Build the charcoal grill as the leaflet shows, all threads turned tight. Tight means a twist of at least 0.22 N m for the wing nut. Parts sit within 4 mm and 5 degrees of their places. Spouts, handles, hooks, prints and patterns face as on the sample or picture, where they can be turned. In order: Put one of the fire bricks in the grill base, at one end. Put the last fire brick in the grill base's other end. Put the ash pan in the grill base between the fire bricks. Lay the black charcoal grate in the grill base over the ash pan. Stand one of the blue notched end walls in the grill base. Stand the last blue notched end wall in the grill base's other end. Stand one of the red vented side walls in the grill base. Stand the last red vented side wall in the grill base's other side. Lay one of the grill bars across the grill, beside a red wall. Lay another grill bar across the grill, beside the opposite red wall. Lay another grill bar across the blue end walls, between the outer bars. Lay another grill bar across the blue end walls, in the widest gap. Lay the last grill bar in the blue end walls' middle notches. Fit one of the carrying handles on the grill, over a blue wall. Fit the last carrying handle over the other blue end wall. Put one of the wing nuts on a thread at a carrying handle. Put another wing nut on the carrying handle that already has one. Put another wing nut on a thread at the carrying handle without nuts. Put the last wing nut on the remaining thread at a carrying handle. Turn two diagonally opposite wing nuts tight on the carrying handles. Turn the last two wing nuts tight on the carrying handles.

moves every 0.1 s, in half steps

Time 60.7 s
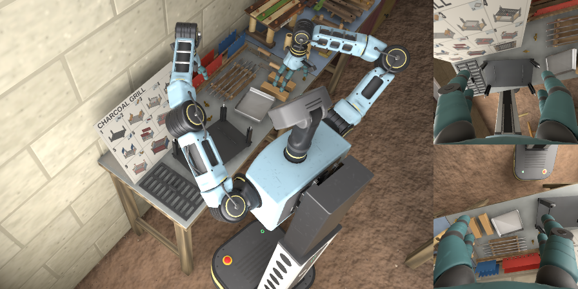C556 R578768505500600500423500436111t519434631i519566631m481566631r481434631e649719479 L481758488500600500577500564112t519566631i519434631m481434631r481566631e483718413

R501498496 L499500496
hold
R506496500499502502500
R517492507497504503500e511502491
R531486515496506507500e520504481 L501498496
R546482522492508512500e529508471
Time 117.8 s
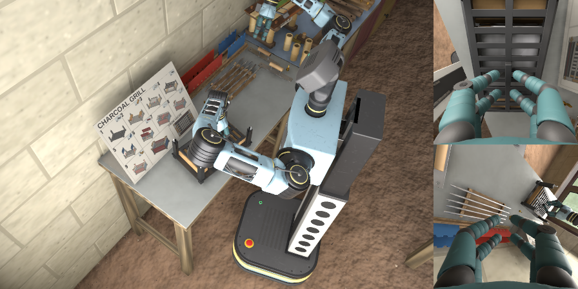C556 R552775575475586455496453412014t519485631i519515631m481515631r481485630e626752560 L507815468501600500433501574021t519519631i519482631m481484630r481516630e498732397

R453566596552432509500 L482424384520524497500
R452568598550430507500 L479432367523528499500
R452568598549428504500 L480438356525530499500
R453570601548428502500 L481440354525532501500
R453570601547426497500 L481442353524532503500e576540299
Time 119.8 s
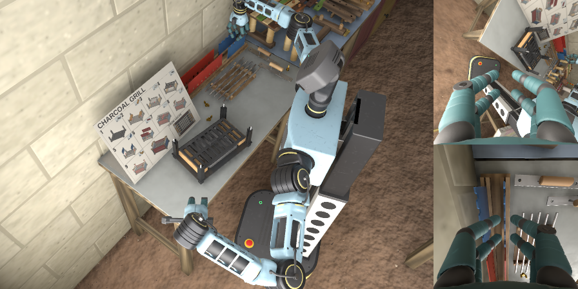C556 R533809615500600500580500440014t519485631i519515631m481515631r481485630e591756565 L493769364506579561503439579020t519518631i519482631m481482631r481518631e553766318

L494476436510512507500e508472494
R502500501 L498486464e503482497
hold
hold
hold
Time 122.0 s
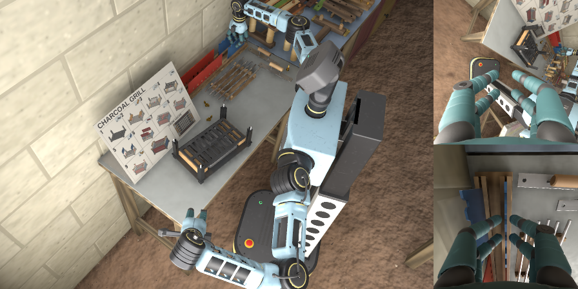C556 R533820616500600500580500440009t519487631i519513631m481512631r481487630e590759565 L492766356507577564509436576020t519518631i519482631m481482631r481518631e554763317

Rt500504500i500495500m500495500r500503500
Rt500504500m500495500r500503500
Rt500504500i500495500m500495500r500503500
Rt500504500i500495500m500495500r500503501
Rt500499500i500501500m500500499r500503501
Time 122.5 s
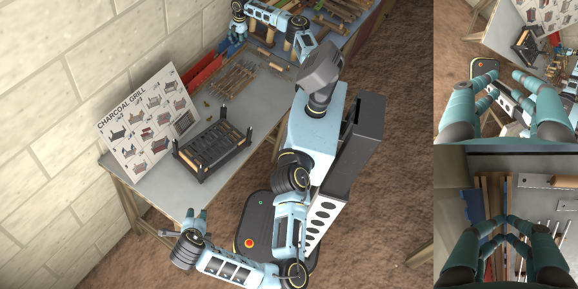C556 R533820616500600500580500440000t519492631i519508631m481507632r481490631e590759565 L492766356507577564509436576020t519518631i519482631m481482631r481518631e554763317

Rt500501500i500498499m500497499r500501500
Rt500513494i500481490m500480489r500517491
Rt500523486i500466477m500465476r500532478
Rt500529479i500459465m500459464r500540466
R502496499r500539467
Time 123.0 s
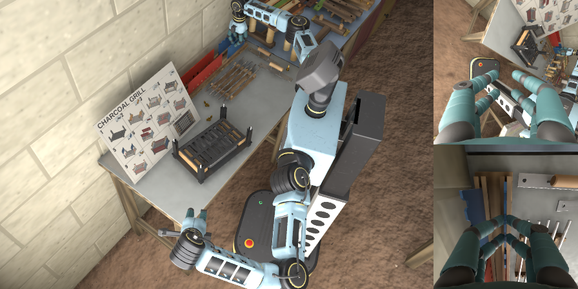C556 R533821616500600500580500440000t519494630i519506630m481505631r481493630e590759565 L492766356507577564509436576020t519518631i519482631m481482631r481518631e554763317

R502484499t500528481i500461466
R501470498t500527481
R501446496
R500428485502496501500
R499418454500486500500
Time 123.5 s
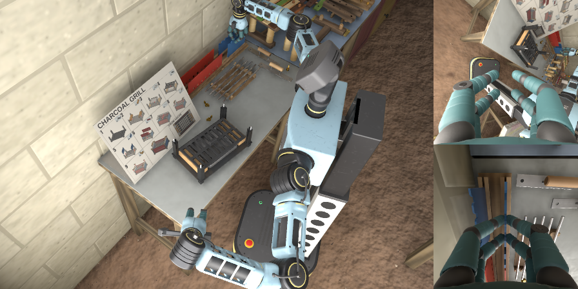C556 R533813615500600500581500441000t519494630i519506630m481505631r481493630e591758565 L492766356507577564509436576020t519518631i519482631m481482631r481518631e554763317

R498422416500474500500
R497436384498464499500
R497452363496456499500
R496462353497454497500
R495468348497452497500
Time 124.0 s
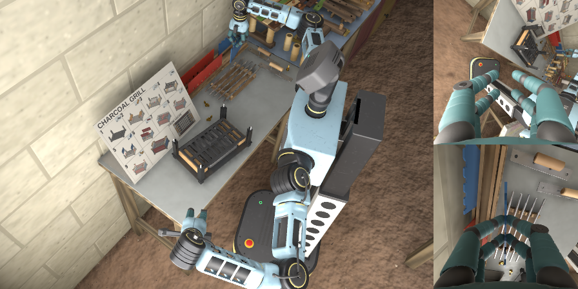C556 R532802593500600500593500462000t519494630i519506630m481505631r481493630e602755566 L492766356507577564509436576020t519518631i519482631m481482631r481518631e554763317

R496472346495452496500
R498472347494450498500
R497472349494452498500
R497472349494452498500e496492501
R495474348494452498500e483490501 Le502494499
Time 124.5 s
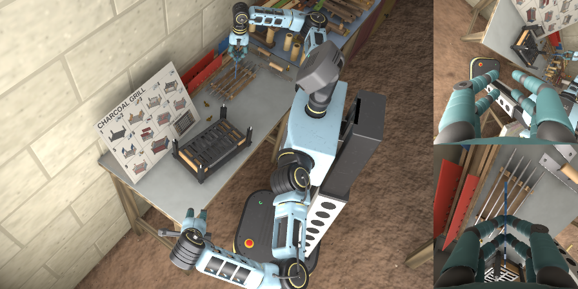C556 R531797564502600499600498493000t519494630i519506630m481505631r481493630e606754565 L492766356507577564509436576020t519518631i519482631m481482631r481518631e554763317

R495472348494450498500
R495472348494450498500
R497472349494450498500
R497472349494452498500
R497472349494452500500
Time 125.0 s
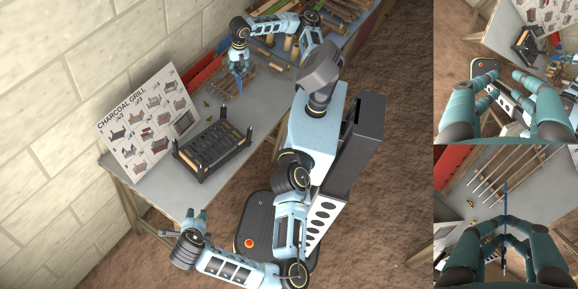C556 R529792535503600497597497525000t519494630i519506630m481505631r481493630e598753566 L492766356507577564509436576020t519518631i519482631m481482631r481518631e554762317

R497472349494452500500e414490493 Le500502500
R497472349494452500500e405486489
R497472349494452498500e391484480
R496474351494452498500e385482472
R497482357494454500500
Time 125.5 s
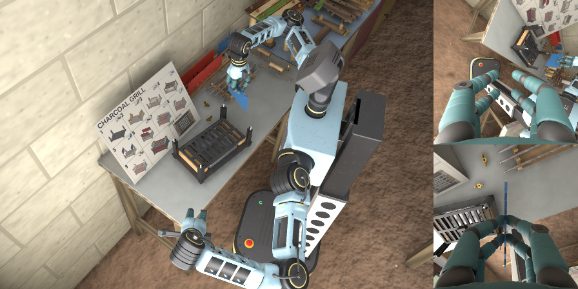C556 R528787507505600496584498554000t519494630i519506630m481505631r481493630e580750563 L492766355507577564509436576020t519518631i519482631m481482631r481518631e554763317

R499492370494458500500
R499504404494468500500
R502516438
R501518469496490499500t500527482m500460466r500539466
R502516486
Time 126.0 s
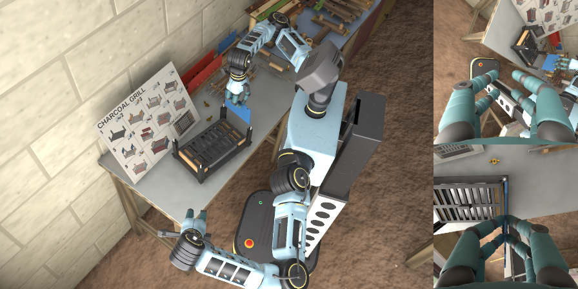C556 R528789492506600495574499567000t519494630i519506630m481505631r481493630e566750558 L492766355507577564509436576020t519518631i519482631m481482631r481518631e554763317

R502510494
R502506499 L502498501
hold
hold
hold
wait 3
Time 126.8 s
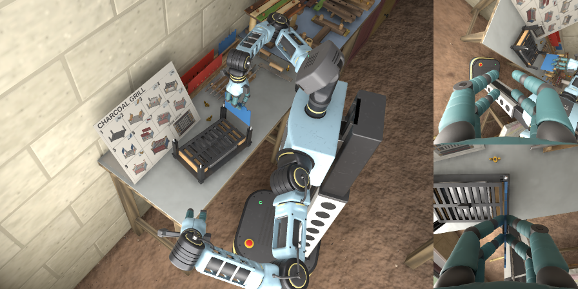C556 R528790491506600494573500568000t519494630i519506630m481505631r481493630e565751558 L492766355507577564509436576020t519518631i519482631m481482631r481518631e554763317

R504498501
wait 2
R505500504499498502500
R505504504499496502500
R507508504
R505510504
R505512504
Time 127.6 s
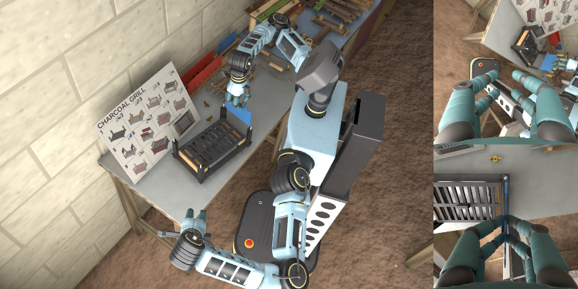C556 R529792492506600494572500569000t519494630i519506630m481505631r481493630e566751558 L492766355507577564509436576020t519518631i519482631m481482631r481518631e554763317

R503512503
R501512502
R501512504
R501512504499500502500
R501512502
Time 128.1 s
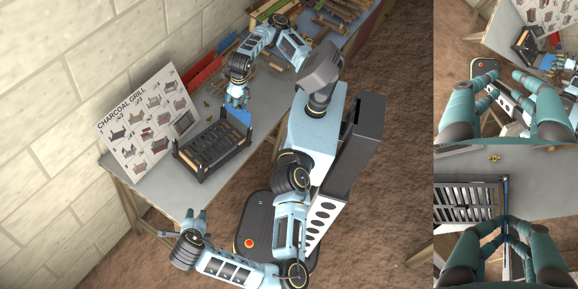C556 R528794492505600494572500569000t519494630i519506630m481505631r481493630e567753558 L492766355507577564509436576020t519518631i519482631m481482631r481518631e554763317

R502512501501500502500
R502510501503500503500
R504508499
hold
R504502501
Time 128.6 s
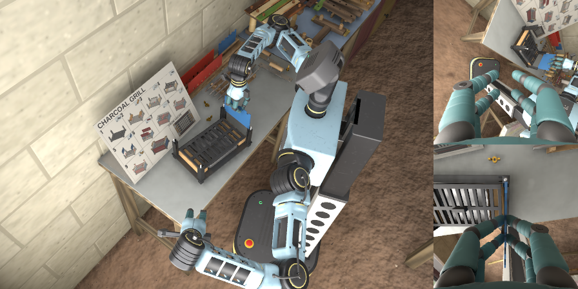C556 R528797492504600495572500569000t519494630i519506630m481505631r481493630e567753558 L492766355507577564509436576020t519518631i519482631m481482631r481518631e554763317

hold
Rr500539465
hold
hold
R505508497503500503500
R508518494507500506500
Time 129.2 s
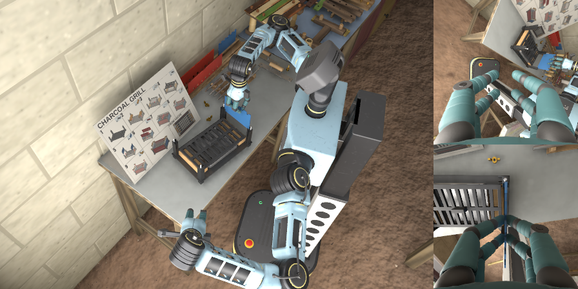C556 R528798492503600496572500569000t519494630i519506630m481505631r481493630e567753558 L492766355507577564509436576020t519518631i519482631m481482631r481518631e554763317

R511536493508498509500
R510550495
R507564496
R504570499501500502500
R504568501
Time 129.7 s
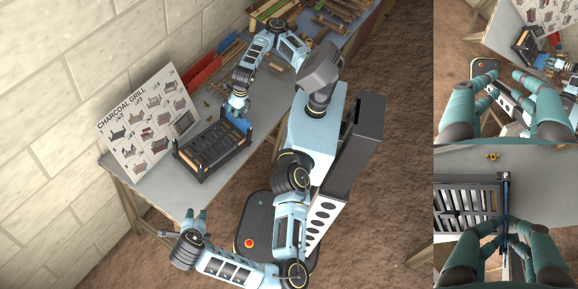C556 R529809491500600499572500570000t519494630i519506630m481505631r481493630e566757558 L492766355507577564509436576020t519518631i519482631m481482631r481518631e554763317

R504560501
R504546501
R502532501
hold
hold
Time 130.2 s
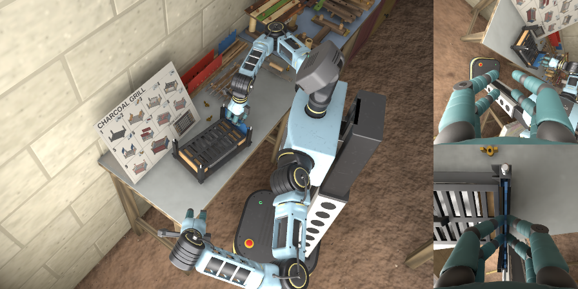C556 R529817491500600499572500570000t519494630i519506630m481505631r481493630e567761558 L492766355507577564509436576020t519518631i519482631m481482631r481518631e554763317

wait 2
R504502501t500520488i500468476m500468476r500532475
Rt500507497i500488494m500488494r500512494
Rt500499500i500501500m500501500r500499500
Rt500497500i500503500m500503500r500497500
Rt500496500i500505500m500505500r500496500
Rt500494500i500507500m500508500r500494500
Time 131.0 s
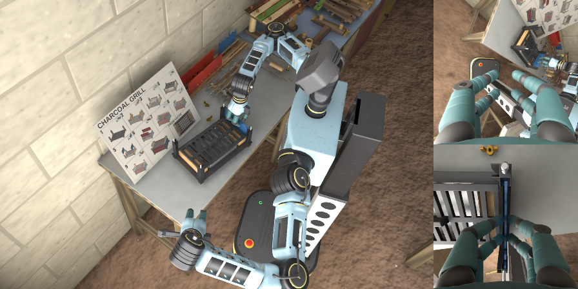C556 R529817491500600499572501570004t519489630i519510631m481509631r481489630e567761558 L492766355507577564509436576020t519518631i519482631m481482631r481518631e554763317

hold
Rm500504500r500498500
R502496501t500499501i500501500
R502486501r500500501e496486499
R501470502t500499500i500501500m500501500r500499500
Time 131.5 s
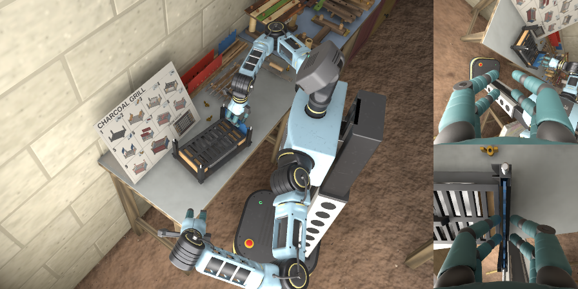C556 R529816491500600499572501570013t519485631i519515631m481515631r481485631e567761558 L492766355507577564509436576020t519518631i519482631m481482631r481518631e554763317

R502446507500502500500t500499500
R502426521501506502500r500499500
R500426556503518505500
R499440596506530508500
R498462627505540510500
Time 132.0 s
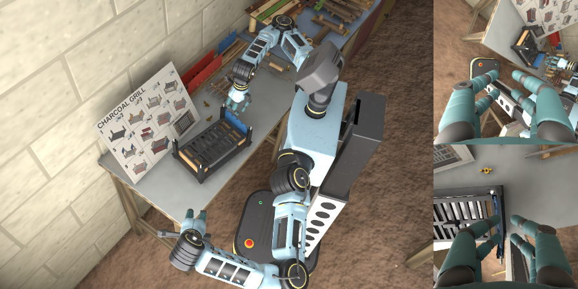C556 R529804500497600501578502562015t519484631i519515631m481515631r481485631e573755561 L492766355507577564509436576020t519518631i519482631m481482631r481518631e554763317

R498482646507544511500
R498492654507548512500
R499498658507548512500
R498500660506550514500
R498502660506550516500
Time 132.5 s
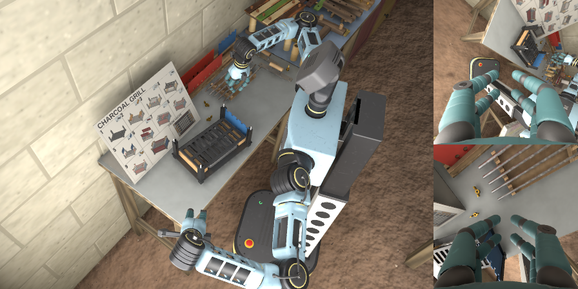C556 R527802529490599506593508535015t519484631i519516631m481515631r481484631e596754566 L492766355507577564509436576020t519518631i519482631m481482631r481518631e554763317

R496502660506550516500
R498502660506548516500
R498502660505548518500
R498502660505548518500
R498502660503550520500
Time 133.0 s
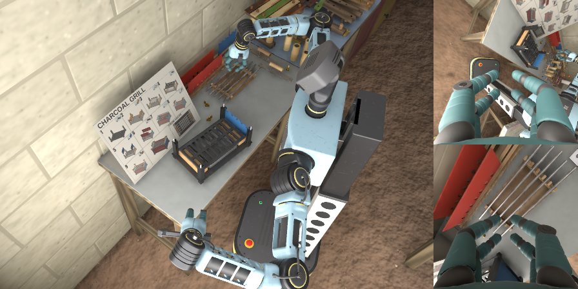C556 R526803559482598512598518504015t519484631i519516631m481515631r481484631e611754565 L492766355507577564509436576020t519518631i519482631m481482631r481518631e554763317

R498502660503548520500
R496502660502548521500
R496502660502548521500
R496502660500548521500
R498502660499548523500
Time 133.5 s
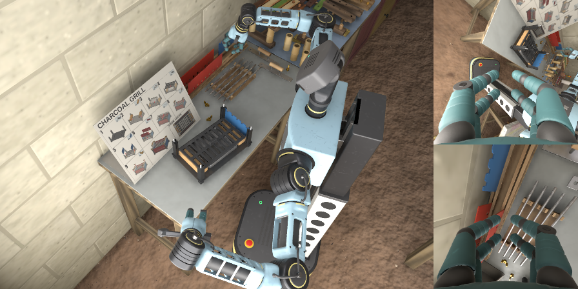C556 R524803590474595518592530473015t519484631i519516631m481515631r481484631e614753564 L492766355507577564509436576020t519518631i519482631m481482631r481518631e554763317

R498504660498548522500
R497506656498546522500
R498514641498542522500
R498524620499536518500
R501532582500524513500
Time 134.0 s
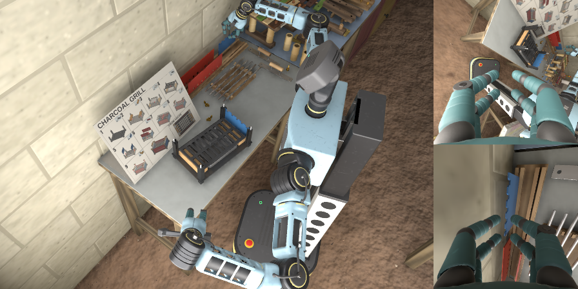C556 R523805617467592523576540449015t519484631i519516631m481515631r481484631e608755565 L492766356507577564509436576020t519518631i519482631m481482631r481518631e554763317

R501534546
R501526519
hold
hold
hold
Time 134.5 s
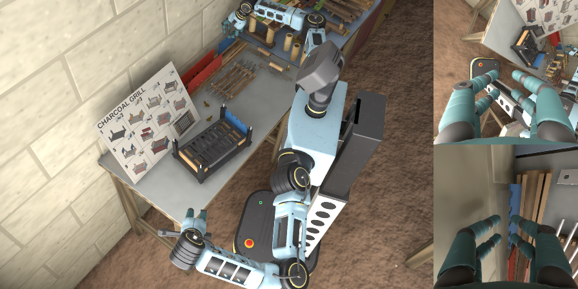C556 R523809621466591525573542446015t519484631i519516631m481515631r481484631e606756565 L492766355507577564509436576020t519518631i519482631m481482631r481518631e554763317

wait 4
R501498498
hold
hold
R501508498499502502500
R501516498
R501530498
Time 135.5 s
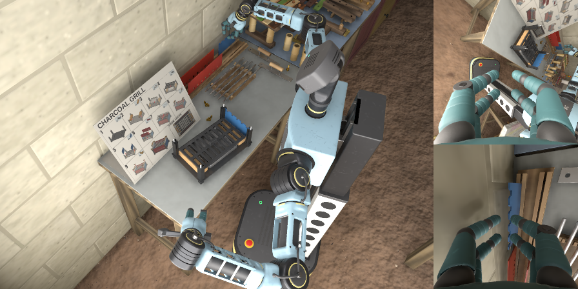C556 R523811621466591525572542446015t519484631i519516631m481515631r481484631e606756565 L492766355507577564509436576020t519518631i519482631m481482631r481518631e554763317

R501538498499500502500
R501544498
R502544499
R502536499
R502530499
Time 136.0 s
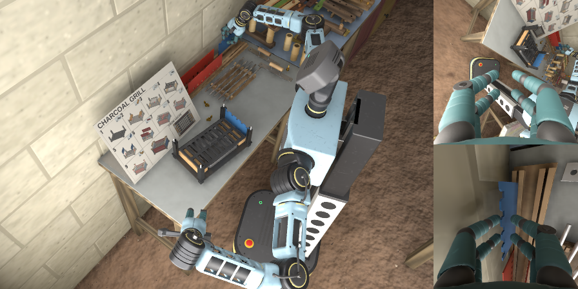C556 R522819621465590525572543446015t519484631i519516631m481515631r481484631e605757565 L492766356507577564509436576020t519518631i519482631m481482631r481518631e554763317

hold
hold
hold
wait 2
Rt500505500i500495500m500495500r500504500
hold
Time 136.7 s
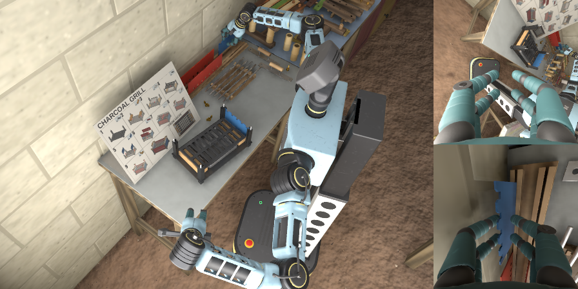C556 R523820621465590525572543446013t519485631i519515631m481515631r481485631e605758565 L492766356507577564509436576020t519518631i519482631m481482631r481518631e554763317

Rt500505500m500495500r500505500
Rt500505500i500495500m500495500r500505500
Rt500505500i500495500m500495500r500504500
Rt500505500i500495500m500495500r500505500
R502498499499500498500t500501499i500499499m500498499r500501499
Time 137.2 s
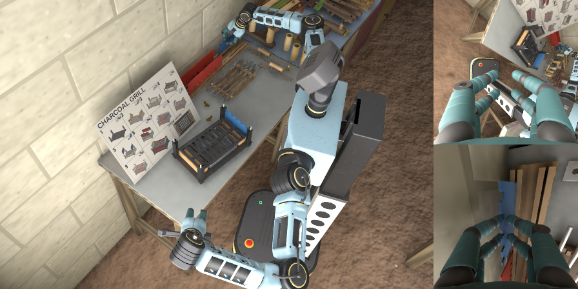C556 R523820621465590525572543446001t519492632i519509632m481509632r481491631e605758565 L492766355507577564509436576020t519518631i519482631m481482631r481518631e554763317

R503498497495500494500t500512493i500482490m500482490r500518491
R505496497492500491500t500523486i500467477m500467477r500532478
R506494495491500489500t500529479i500459465m500459464r500540466
R508490494490500485500t500528480i500461467m500460466r500539467
R508488494488500484500i500462468m500462467
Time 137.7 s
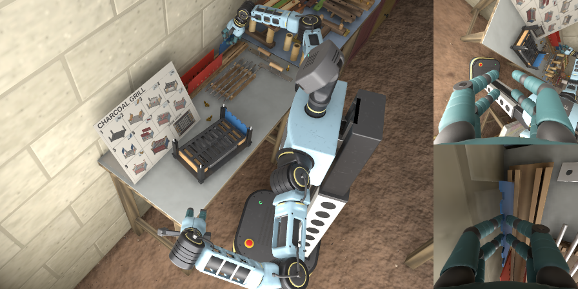C556 R523820620471593521575536444000t519494630i519506630m481506630r481493630e602758566 L492766356507577564509436576020t519518631i519482631m481482631r481518631e554763317

R508486494489500482500
R506484495487500481500
R506474493488500484500
R509460492
R509438492
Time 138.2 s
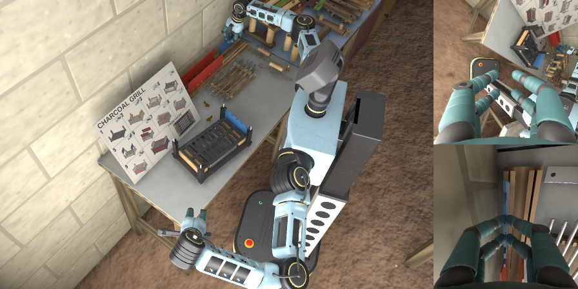C556 R524817619482597513578522442000t519494629i519507630m481506630r481494630e596758566 L492766356507577564509436576020t519518631i519482631m481482631r481518631e554763317

R506412493499500498500
R501392484501498498500
R494378465501494498500
R486386435501486496500
R477410403501478496500t500526482i500461467m500461467
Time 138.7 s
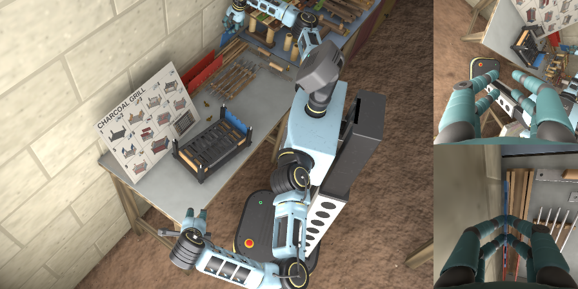C556 R524799615483598512580521444000t519495629i519507630m481506630r481494630e597755566 L492766356507577564509436576020t519518631i519482631m481482631r481518631e554763317

R469440378502472494500
R466464363504468495500
R464480354502468494500
R463488349502466494500
R462492347502466494500
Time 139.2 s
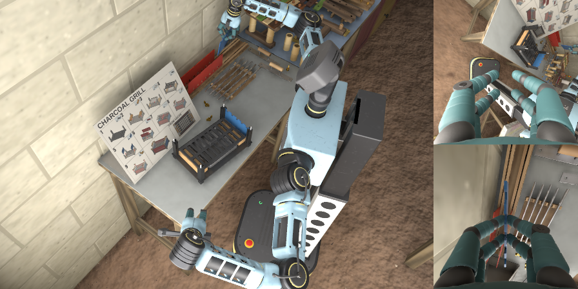C556 R518791590484598511590519460000t519495629i519507630m481506630r481494630e599754566 L492766356507577564509436576020t519518631i519482631m481482631r481518631e554763317

R464492347502466494500e473496500
R463492349502466494500e463494499 Le502494499
R463492349502466494500
R463492349502466494500
R462492347500466494500
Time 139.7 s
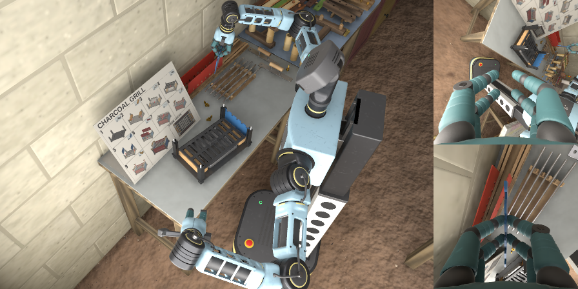C556 R510789562486598511597516482000t519495629i519507630m481506630r481494629e592753566 L492766355507577564509436576020t519518631i519482631m481482631r481518631e555762317

R462492347500464494500
R464492347500464494500
R463492349501464496500
R463492349501466496500e405492470
R463492349501466496500
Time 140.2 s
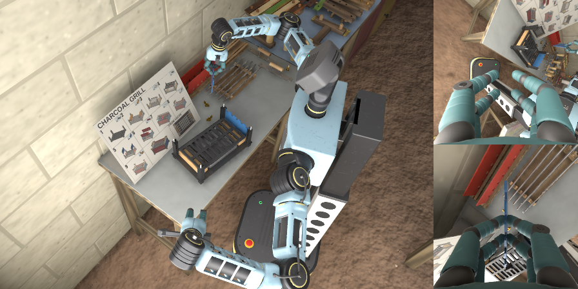C556 R503788533487599509599512504000t519495629i519507630m481506630r481494629e576753562 L492766355507577564509436576020t519518631i519482631m481482631r481518631e555762317

R465492350501466496500
R465492350499466496500
R465490352499466496500t500526483i500461466m500461465
R465492352499466496500
R465492352501466496500
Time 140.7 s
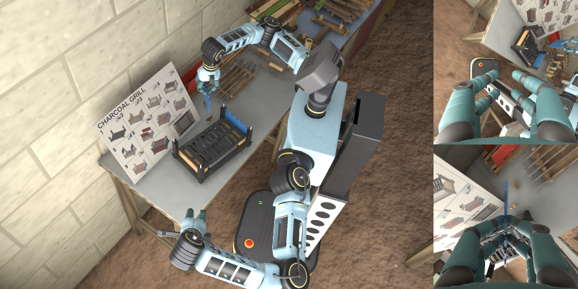C556 R496787504489599507596509527000t519495629i519507630m481506630r481494629e556751551 L492766355507577564509436576020t519518631i519482631m481482631r481518631e555762317

R465492352501466496500e408470408
R465490352501466496500e415462400
R464490354501466496500e423466394
R466490354501466498500e431472388
R466492354499466498500
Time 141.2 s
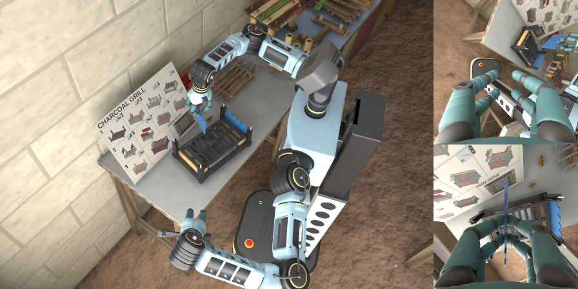C556 R488786476491599506588505548000t519495629i519507630m481506630r481494629e539746532 L492766355507577564509436576020t519518631i519482631m481482631r481518631e555762317

R464492354499466498500
R465496358499468498500
R467502365501470498500
R474512390500476500500
R485520425499482502500
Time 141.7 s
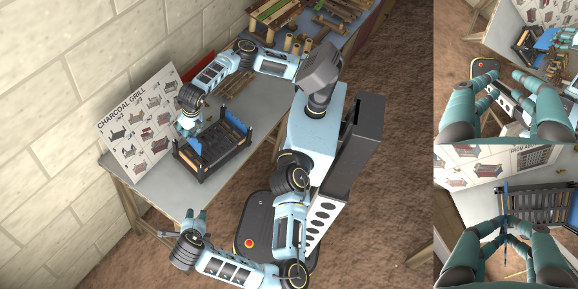C556 R482786449493600505576502565000t519495629i519507630m481506630r481494629e531744507 L492766355507577564509436576020t519518631i519482631m481482631r481518631e555762317

R491522460
R496520484498494501500
R499514498
hold
hold
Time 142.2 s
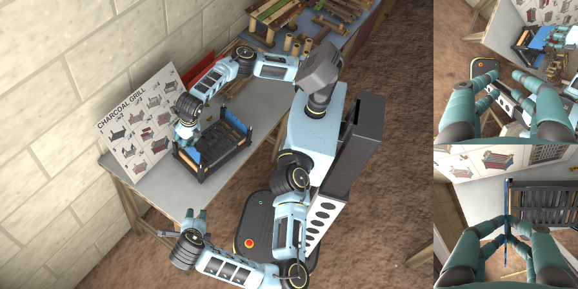C556 R480790444493600504573503568000t519495629i519507630m481506630r481494629e530745502 L492766355507577564509436576020t519518631i519482631m481482631r481518631e555762317

R504500501
Rt500525484
hold
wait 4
R505496504
hold
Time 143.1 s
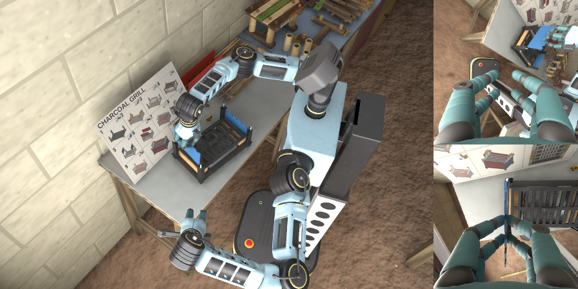C556 R480790444493600504573503568000t519494629i519507630m481506630r481494629e530745503 L492766355507577564509436576020t519518631i519482631m481482631r481518631e555762317

hold
hold
hold
R503500503
R503504503503498497500
R503508503
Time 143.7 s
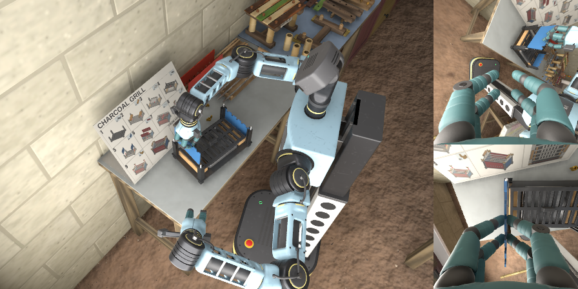C556 R480791444493600504573502568000t519494629i519507630m481506630r481494629e530746503 L492766355507577564509436576020t519518631i519482631m481482631r481518631e555762317

R503510503503498497500
R504512501
R504512501
R506512500
R506512500
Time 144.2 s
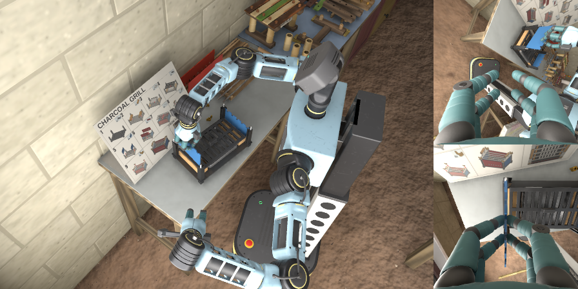C556 R481793444494600505572500569000t519495629i519507630m481506630r481494629e530747502 L492766355507577564509436576020t519518631i519482631m481482631r481518631e555762317

R506512500499500498500
R504512499
R504512501497500497500
R503510503
R503510503
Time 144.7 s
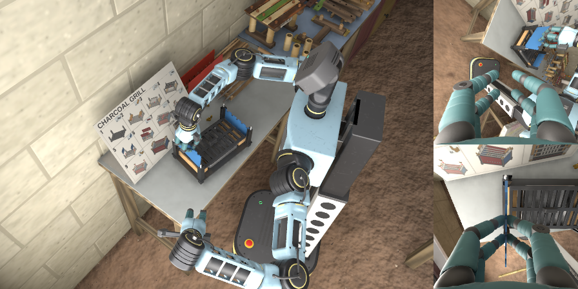C556 R481796444496600504572500569000t519495629i519507630m481506630r481494629e530748503 L492766355507577564509436576020t519518631i519482631m481482631r481518631e555762317

R503506503498500499500
hold
R504498501
hold
hold
R501506504497500497500t500524485i500460465m500460464r500537469
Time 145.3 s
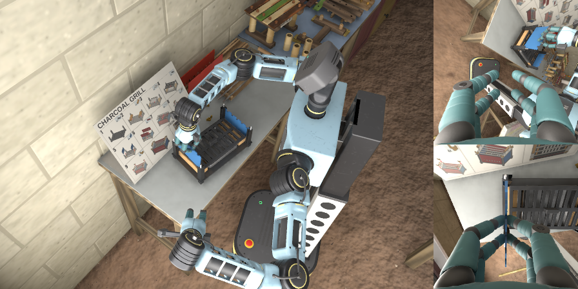C556 R481797444496600503572500569000t519495629i519507630m481506630r481494629e530749503 L492766355507577564509436576020t519518631i519482631m481482631r481518631e555762317

R498518508492500493500
R497536510492500491500
R498550508493500494500
R498564506
R501570502
